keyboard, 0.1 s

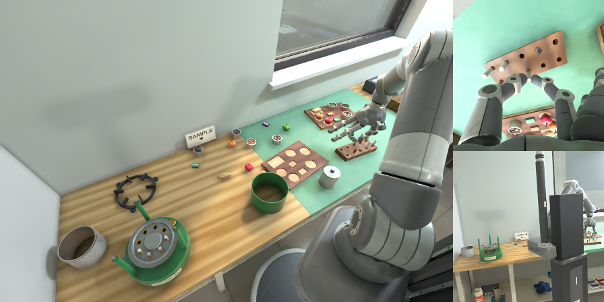R 611 694 733, -2 100 0, -100 -2 7, 6, tips 0 -15 176, 30 124 157, 0 15 178, -30 124 157. Camera 767, -3 72 69, 100 4 0

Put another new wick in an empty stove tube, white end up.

> r6 x6 thumb 0 3 -1 index 0 -2 2 middle 0 -5 -2 ring 0 -3 2
